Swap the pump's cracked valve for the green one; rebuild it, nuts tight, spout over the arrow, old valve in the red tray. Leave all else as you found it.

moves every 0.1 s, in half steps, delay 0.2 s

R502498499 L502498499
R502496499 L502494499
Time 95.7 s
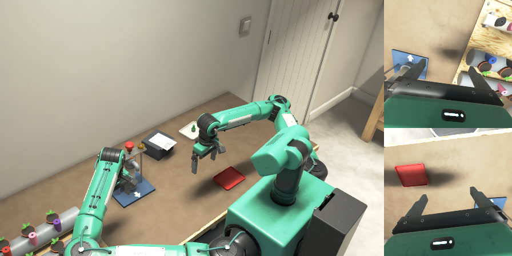C537 R538795571499600500432499426110e617751619 L452797517500600500433500426110e446755426

R502486499e497490500 L502486499e500490503
R502474499e500476500 L502474499e498474504
R502462499e500464500 L503462500e498464504
R504454499e500462500 L502452499e499462506
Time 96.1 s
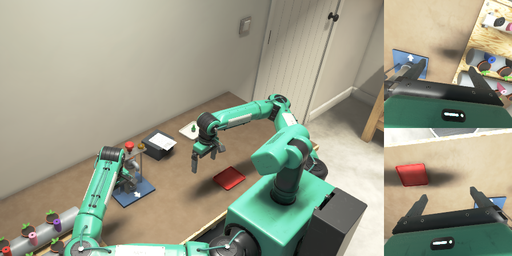C537 R538791571499600500432499426110e617748619 L452793517500600500433500426110e446752426

R503446500e497458500 L502446499e499458506
R502448499e497456500 L502448499e500456503
R502454499e497456500 L503454500e501456504
R502460499e497462500 L502460499e501462504
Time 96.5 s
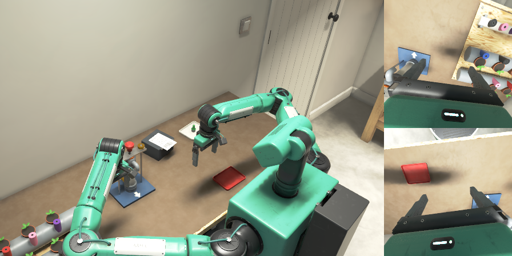C537 R538781571499600500432499426110e617739619 L452783517500600500433500426110e446743426

R502464499e497466500 L502462499e500466503
R502460499e497464500 L502460499e500464503
R502458499e500462500 L503458500e498460504
R502462499e500464500 L504462499e498462504
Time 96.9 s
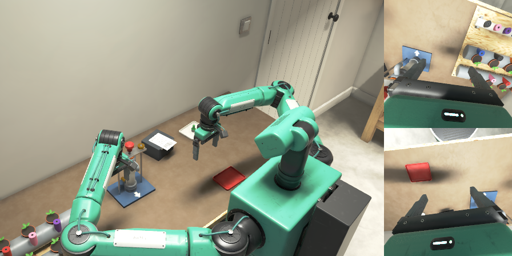C537 R538773571499600500432499426110e617731619 L452775517500600500433500426110e446735426

R503464500e500466500 L502462499e498466504
R503460500e498462501 L502460499e500464503
R502456499e497458500 L502456499e500458503
R503454497e497456500 L502454499e500456503
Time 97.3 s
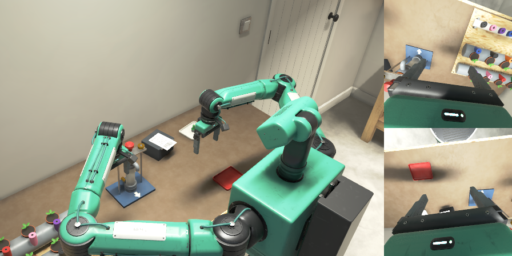C537 R538765571499600500432499426110e617723619 L452767517501600500433500426110e446727426

R503454497e497456500 L502452499e500456503
R502454499e497456500 L502454499e501456504
R502458499e497460500 L502456499e501460504
R502464499e498466501 L502464499e500464503
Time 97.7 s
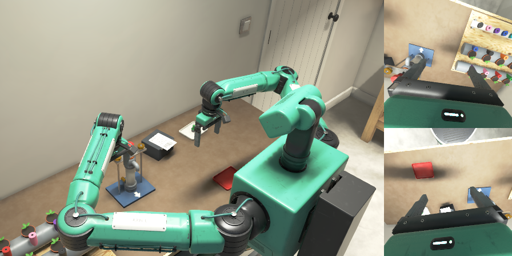C537 R538756571499600500432500426110e617713619 L452757517500600500433500426110e446717426

R502472499e497470500 L504472499e498466504
R502484499e501480502 L504484499
Re501496502
hold
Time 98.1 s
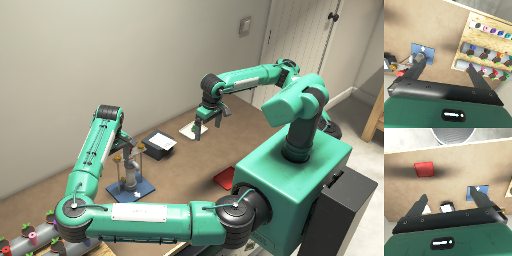C537 R538750571499600500432500426110e617706619 L453752517500600500433500426110e446710426

hold
L502498499
hold
B500498505
B501493519
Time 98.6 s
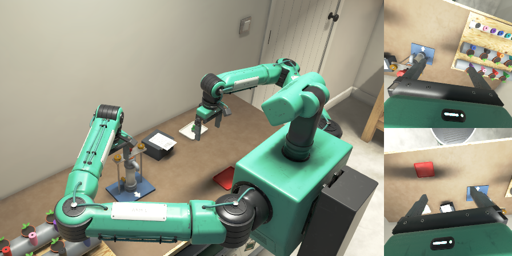C537 R538750571499600500432499426110e617707619 L452752517500600500433500426110e446710426

B502487537
R503498500 B502482551
B503478561
B504477565
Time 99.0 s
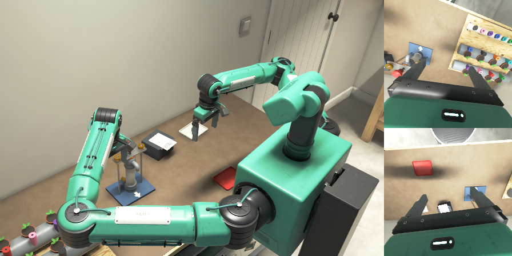C537 R531750568499600500440500420110e605707624 L450752507500600500440500420110e453710415

B503478562
B502481553
B502486540
B501493522
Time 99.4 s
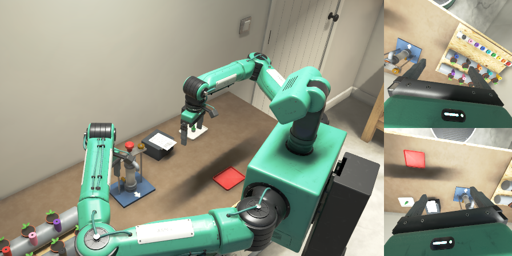C537 R519750563499600500453499412110e581706630 L450752489500600500454500411110e469710397

hold
hold
hold
hold
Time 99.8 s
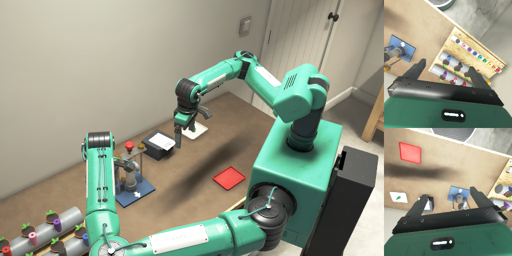C537 R516750560499600500458500409110e576706631 L451752483500600500459501409110e472710394

hold
R495502504500522500460
R488504507500548500460
R480508510500574500460
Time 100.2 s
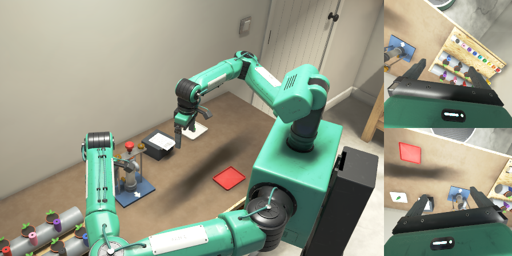C537 R515750560499600500453499412098e576707631 L451752483500600500459500409110e472710394

R475510512500592500466
R472510516502600499500e490500496
R470510516502602499500e490498496
R470510516503604501500e490500496
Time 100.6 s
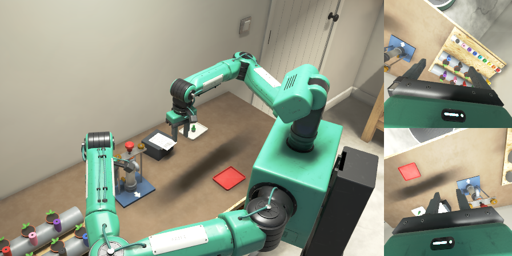C537 R509753564500600500406500465042e574707630 L450752483500600500459500409110e472710394

R472510516501606502500e489502494
R472510516501604502500e489500494
R471512514501604502500e486504493
R469510515502604499500e484502492
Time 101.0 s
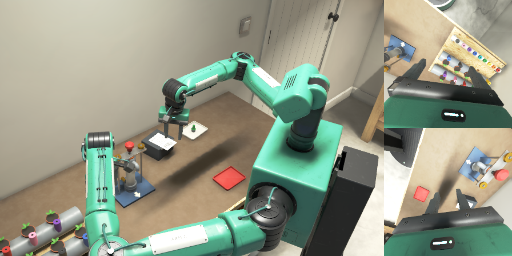C537 R502755567500600500408500539042e572707629 L451752483500600500459500409110e472710394

R470512516502606499500e484504492
R470510516501606502500e489502494
R472510516501604502500
R472510516503606501500
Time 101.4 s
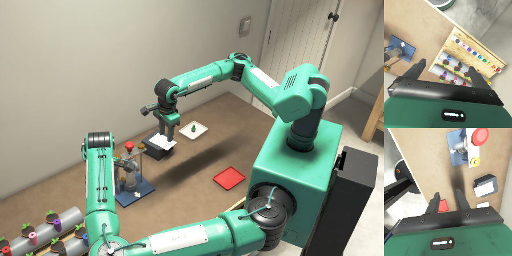C537 R495758570500600500462500592042e569707627 L450752483500600500459500409110e472710394

R469510515503606501500
R469512515501606502500
R470512516501604502500
R472510516503604501500e480500487
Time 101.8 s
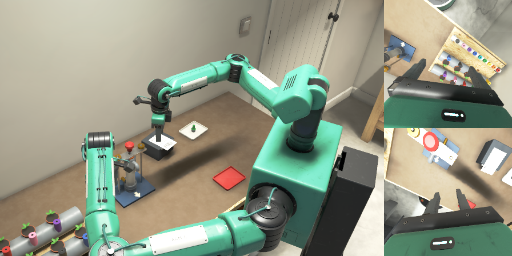C537 R489760573500600500528500596042e567708626 L450752483500600500459500409110e472710394

R472510516502606499500e480500487
R470510516501606502500e480502487
R470510516501604502500
R472512516503604501500
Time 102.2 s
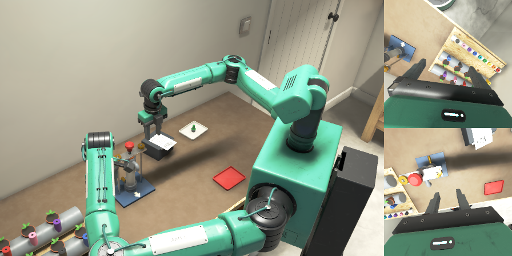C537 R482763577500600500587500549042e563708623 L450752483500600500459500409110e472710394

R472512516503604501500
R474510515501596502500
R477508513501582502500
R484504509500560500500
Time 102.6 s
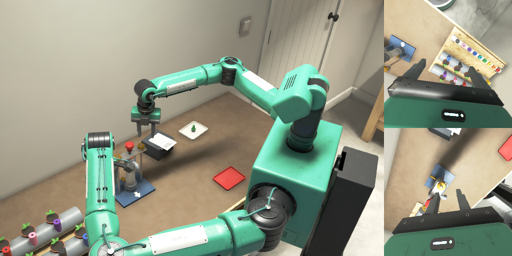C537 R476766580500600500597500477042e560710621 L450752483500600500459500409110e472710394

R491502506500540500500
R497500503501520502500
hold
hold
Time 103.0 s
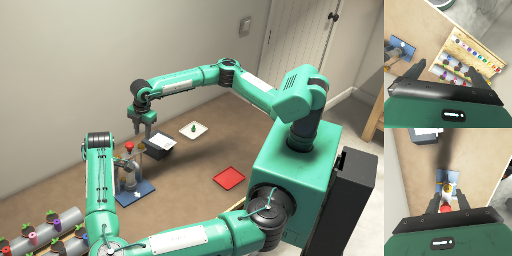C537 R473767582500600500585500447042e558710620 L450752483500600500459500409110e472710394

hold
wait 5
R504496499
hold
R504496499
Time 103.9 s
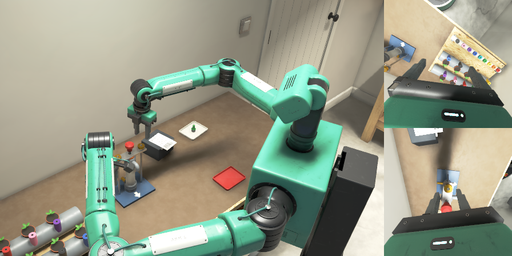C537 R473767582500600500585500447042e559710620 L450752483500600500459500409110e472710394

hold
hold
R501496497500486500500
R498496494499472498500
R497500493499468498500
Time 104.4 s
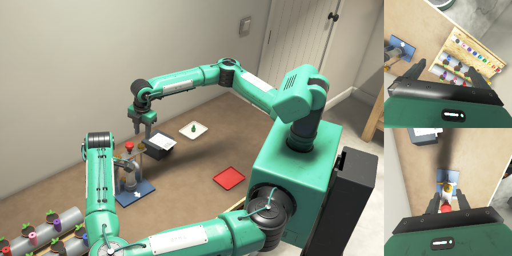C537 R473766581500600500586500448042e558710620 L451752483500600500459500409110e472710394

R497510493500472500500
R499526496500484500500
R502540499500494500500
R504550500
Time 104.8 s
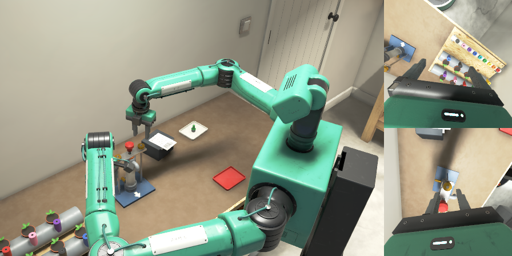C537 R472768580500600500595500468042e557712619 L450752483500600500459500409110e472710394

R504550500
R502540499
R502526499
R504512499
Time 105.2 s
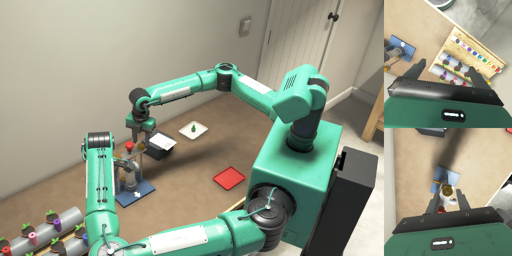C537 R472779580501600500595499468042e557717619 L450752483500600500459500409110e472710394

hold
hold
R503498501500500500460
R503498501500500500460
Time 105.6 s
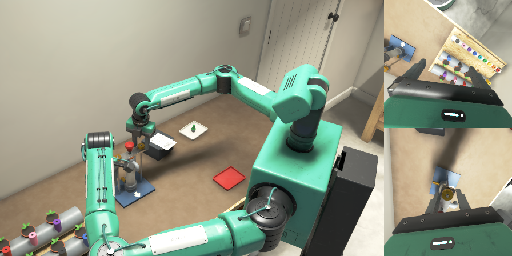C537 R472781580500600500595500468042e557717619 L451752483500600500459500409110e472710394

R502498499500500500460
hold
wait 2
R504498499500500500472
hold
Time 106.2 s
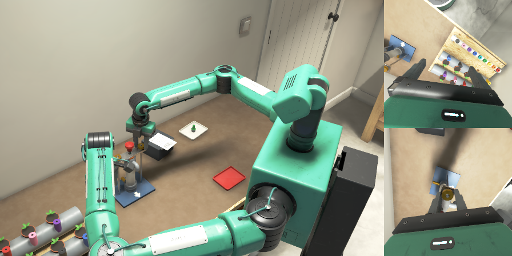C537 R472781580500600500595500468028e557717618 L450752483500600500459500409110e472710394

hold
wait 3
R504498500500454500500e494494496
R504498500500408500500
R504498500500386500500
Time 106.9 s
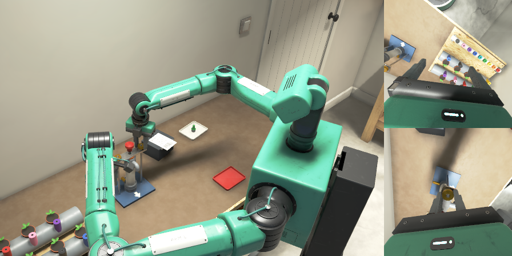C537 R472781580500600500599500490028e557717618 L450752483500600500459500409110e472710394

R504498500497384499500
R504498499497384499500
R504498499499386498500
R504498499499386498500
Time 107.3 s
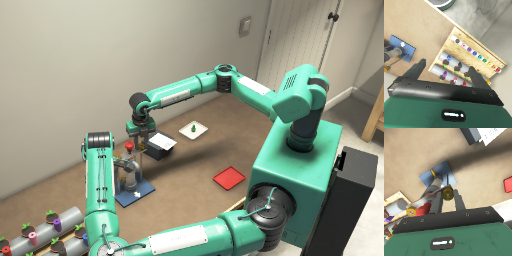C537 R472781580500600500581500559028e557716619 L450752483500600500459500409110e472710393

R504498499499386498500
R504498499499386498500
R504498499499384498500
R504498499499386498500e494498496
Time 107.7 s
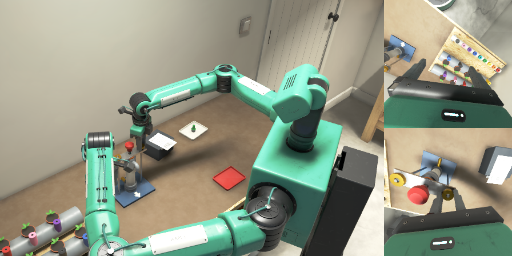C537 R472781580500600500501500600028e557717619 L450752483500600500459500409110e472710394

R504498499499386498500
R504498499499386496500
R504498499499386496500
R504498499497386499500
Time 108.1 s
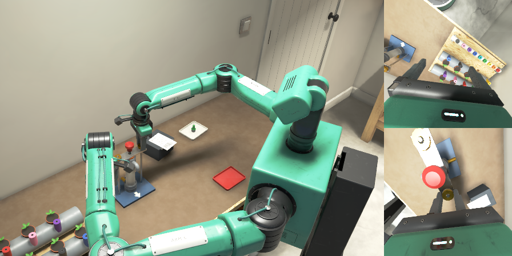C537 R472781580500600501427499568028e557716619 L450752483500600500459500409110e472711394

R504498499497384499500
R504498499499386496500e493496494
R504498499499386496500
R504498499499386496500
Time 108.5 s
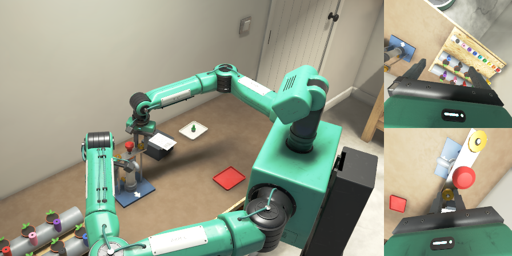C537 R472781580499600501400499491028e557716619 L450752483500600500459500409110e472710394

R504498499499386496500
R506498498499386496500
R506498498499386496500
R506498498499386498500
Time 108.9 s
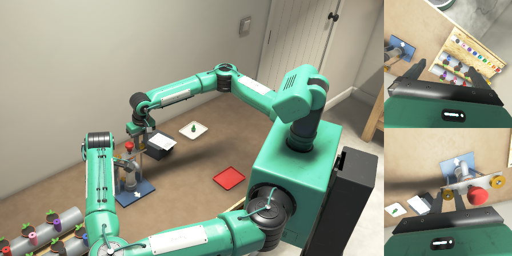C537 R471781580499600500432500427028e557716619 L450752483500600500459500409110e472710394

R506498498499390498500
R506498498499406498500
R506498498499430498500
R506498498499460498500
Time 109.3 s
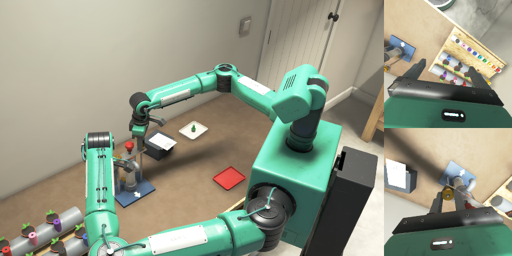C537 R471780580499600500503500400028e557716619 L450752483500600500459500409110e472710393

hold
hold
hold
R504498499500500500500
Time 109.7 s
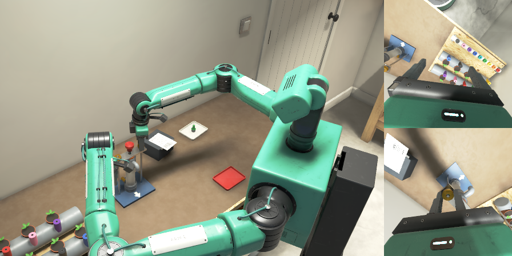C537 R471780580499600500521500402028e557716619 L450752483500600500459500409110e472710393

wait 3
R504498499500502500510
R504498499500502500509
hold
hold
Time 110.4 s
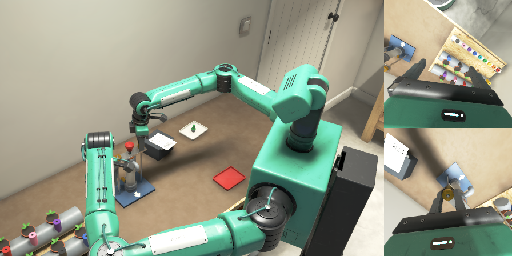C537 R472781580499600500521500402038e557716619 L451752483500600500459500409110e472710393

R501498502500518500500
R503498501501560497500
R504498499502596499500
R504498499500612500500
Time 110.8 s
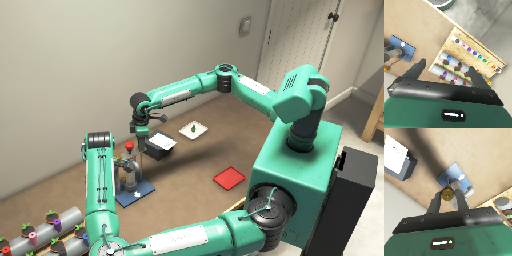C537 R472781580500600500502500400037e557716619 L451752483500600500459500409110e472710394

R502498499501614502500
R503498501501614502500
R504498499501614502500
R503498501500614500500e497498497
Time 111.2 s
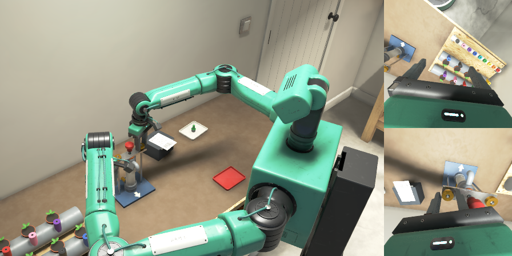C537 R472780580500600500428500431037e557717618 L451752483500600500459500409110e472710394

R503498501500614500500
R502498499503614501500
R504498499503614501500
R502498499501614502500
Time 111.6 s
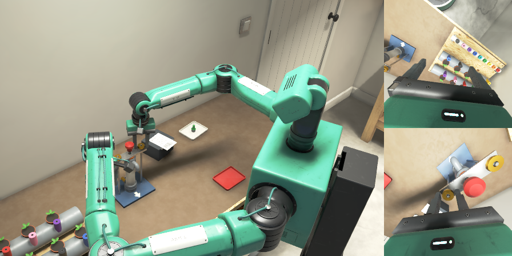C537 R472780580500600500400500507037e557717618 L450752483500600500459500409110e472710394

R503498501501614502500
R503498501501614502500
R502498499501614502500
R502500499500614500500e494500496
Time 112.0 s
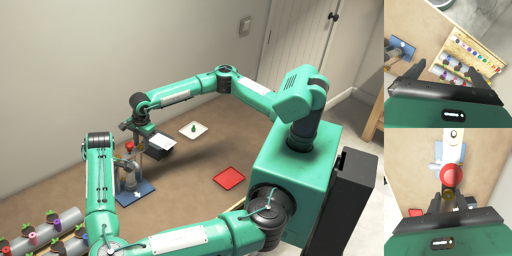C537 R472780580500600500430500572037e557718619 L450752483500600500459500409110e472710394

R502498499500614500500
R502498499503614501500
R504496499503614501500
R504498499501614502500
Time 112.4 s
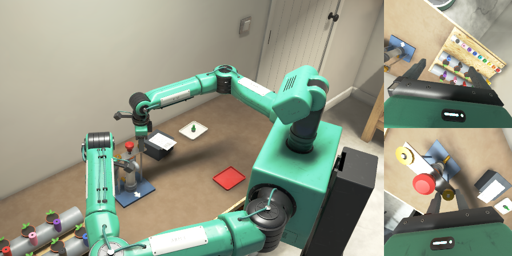C537 R472780580500600500516500599037e557717619 L450752483500600500459500409110e472711394

R503498501501614502500
R503500501500614500500
R503498501500614500500
R502498499502614499500
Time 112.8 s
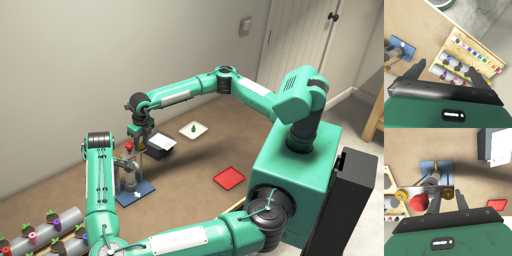C537 R472780580500600500578500562037e557718619 L451752483500600500459500409110e472711394

R502498499502608499500e496500495
R504498499503588501500
R504498500501562502500
R504500500500530500500
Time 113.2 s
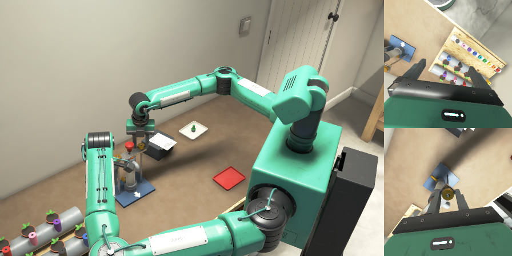C537 R472780580500600500598500482037e557718618 L450752483500600500459500409110e472710394

hold
hold
R502498499500500500463
hold
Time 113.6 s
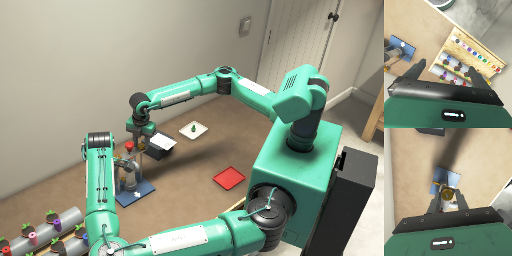C537 R472781580500600500595500468037e557719619 L450752483500600500459500409110e472710394

hold
hold
R504498499500482500500
R504498499500440500500
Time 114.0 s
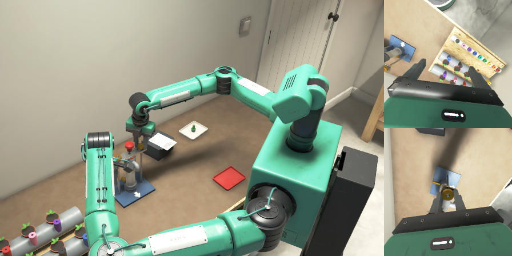C537 R472781580500600500595500468028e557719618 L450752483500600500459500409110e472710394

R504498499498402501500
R504498499497386499500
R504498499499386498500
R504498499499386498500
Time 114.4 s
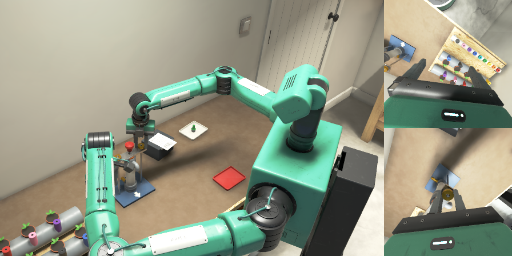C537 R472781580500600500599500517028e557719619 L451752483500600500459500409110e472710394

R504498499499386498500
R504498499499386498500
R502498499499386498500e494492496
R502498499499386496500
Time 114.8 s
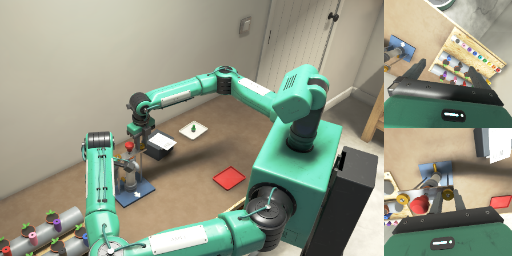C537 R472780580499600500554500584028e557718619 L451752483500600500459500409110e472710394

R502498499499386498500
R501498497499384498500
R503498497497386499500
R503498497497386499500
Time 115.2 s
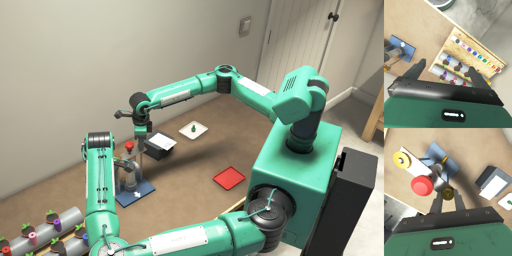C537 R472780580500600500474500596028e557717619 L451752483500600500459500409110e472711394

R503498497497386499500
R503498497497386499500
R503498497497386497500
R503498497497384497500e493496494
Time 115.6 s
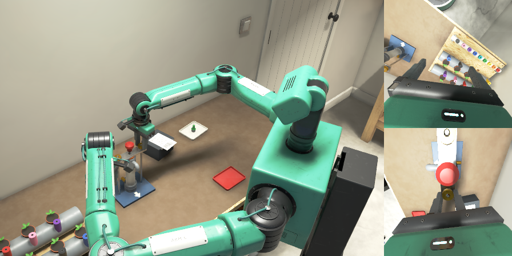C537 R472780580499600501407499536028e557717619 L451752483500600500459500409110e472711394

R503498497499386496500
R503498497499386498500
R505498496499386496500
R505498496499384496500
